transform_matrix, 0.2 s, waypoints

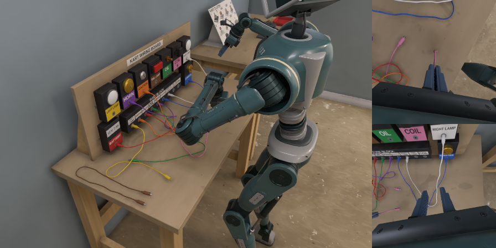R 440 -366 278, 50 12 -86, 24 -97 0, 28. L 326 -58 121, 7 -31 -95, -97 -25 1, 3. Base. Camera -104 1018 882, 39 -71 -59, -88 -48 -1
right matrix: 0.833 0.240 0.499 0.440 0.205 -0.971 0.124 -0.366 0.514 -0.001 -0.858 0.278; gripper: 0.028
left matrix: 0.244 -0.967 0.072 0.326 -0.915 -0.254 -0.313 -0.058 0.321 0.010 -0.947 0.121; gripper: 0.003
base: 0.000 0.000 0.000

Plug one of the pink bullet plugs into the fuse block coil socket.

right matrix: 0.832 0.241 0.501 0.441 0.205 -0.971 0.125 -0.366 0.516 -0.001 -0.857 0.278
left matrix: 0.300 -0.949 0.102 0.330 -0.894 -0.316 -0.317 -0.073 0.333 0.004 -0.943 0.091; gripper: 0.000
